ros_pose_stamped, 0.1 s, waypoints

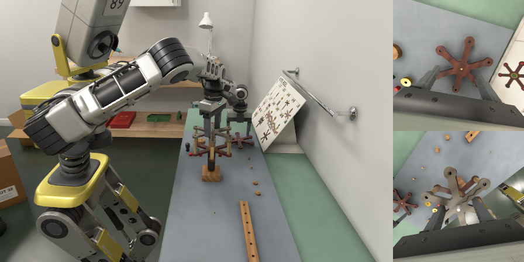R 412 116 980, 0 0 -100, -51 -86 0, 63. L 545 394 827, 0 0 -100, 100 0 0, 85. Base. Camera 383 -717 1386, -3 90 -44, 100 3 0
right_pose: {position: {x: 0.4117, y: 0.1162, z: 0.9798}, orientation: {x: 0.965, y: -0.263, z: 0.000, w: 0.001}}
right_gripper: {position: 0.0627}
left_pose: {position: {x: 0.5448, y: 0.3939, z: 0.8275}, orientation: {x: -0.706, y: -0.708, z: 0.001, w: 0.002}}
left_gripper: {position: 0.0846}
base: {forward: 0.0000, left: 0.0000, turn_left: 0.000}

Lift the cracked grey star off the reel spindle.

right_pose: {position: {x: 0.4117, y: 0.1163, z: 0.9984}, orientation: {x: 0.965, y: -0.263, z: 0.000, w: 0.001}}
right_gripper: {position: 0.0578}
left_pose: {position: {x: 0.5497, y: 0.3971, z: 0.8274}, orientation: {x: -0.707, y: -0.707, z: -0.002, w: 0.001}}
left_gripper: {position: 0.0854}
